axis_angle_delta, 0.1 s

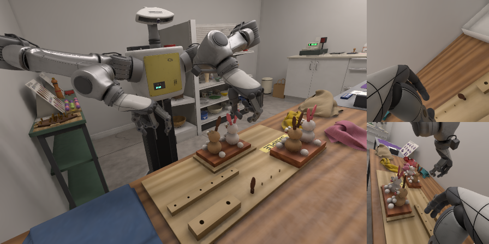R 535 -268 205, 0 26 -97, 70 69 18, 67, tips 12 9 134, 26 92 135, 7 92 135, -11 44 71. L 716 -51 229, 0 14 -99, -100 -7 -1, 8, tips 17 -33 122, 18 -68 124, 7 -47 80, -10 -44 71. Base. Camera 1024 -452 441, -79 47 -39, 55 83 -9

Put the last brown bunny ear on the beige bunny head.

right position: 0.0 0.0 0.0; rotation: 0.99 0.12 0.05 0.1; gripper: 6.7; thumb: 0.0 0.0 0.0; index: 0.0 0.1 0.0; middle: 0.1 0.0 0.0; ring: 0.0 0.0 -0.1
left position: 3.6 -1.7 -2.9; rotation: -1.00 0.02 0.00 3.4; gripper: 0.8; thumb: 0.0 0.0 0.0; index: 0.0 0.1 0.0; middle: 0.0 0.0 0.0; ring: 0.0 0.0 0.0
base: 0.0 0.0 0.0
